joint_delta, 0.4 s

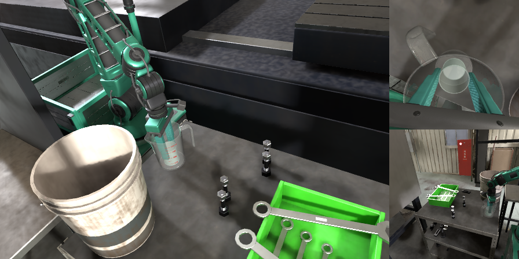R joints -9 -7 -27 136 4 49 -39, 572 -178 920, 1 0 -100, 31 -95 0, 59. Camera 1155 -694 1634, -50 58 -64, 82 55 -14

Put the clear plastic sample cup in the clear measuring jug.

R500498501499502503500515
